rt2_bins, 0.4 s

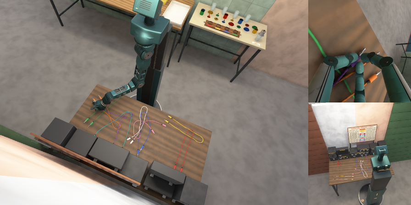R 373 -319 25, -6 -72 -69, -89 -27 36, 10, tips 0 -13 152, 10 6 152, -13 7 152. Base. Camera 831 304 1374, -47 -10 -88, -39 91 11

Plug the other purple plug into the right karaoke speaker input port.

0 128 128 128 128 128 128 253 128 129 128 125 127 126 130 127 127 128 128 128
